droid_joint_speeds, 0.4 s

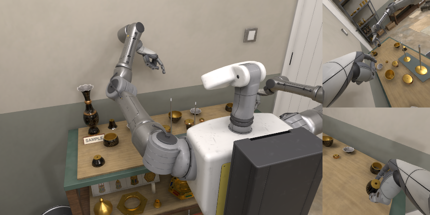R joints 39 86 -42 98 102 -45 12, 638 -469 864, -6 34 -94, 98 19 0, 27, tips 14 20 134, 16 78 135, 7 48 68, -11 47 60. L joints 90 32 -27 54 95 -106 -45, 738 108 1131, 0 0 -100, 5 100 0, 0, tips 27 -85 102, 31 -118 131, 6 -43 71, -11 -41 63. Torso joints 606. Base. Camera -466 381 1593, 85 -23 -48, -27 -96 -3

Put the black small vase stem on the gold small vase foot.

[0.14, 0.11, -0.01, 0.62, -0.39, -0.02, 0.73, 0.88, -0.002, 0.001, 0.000, 0.000, 0.000, 0.000, 0.000, 0.000, 0.000, 0.000, 0.000, 0.000, 0.00, 0.00, 0.00, -0.01, 0.00, 0.00, 0.00, 1.00, 0.000, 0.000, 0.000, 0.000, 0.000, 0.000, 0.000, 0.000, 0.000, 0.000, 0.000, 0.000, 0.000, 0.000, 0.000, 0.000]
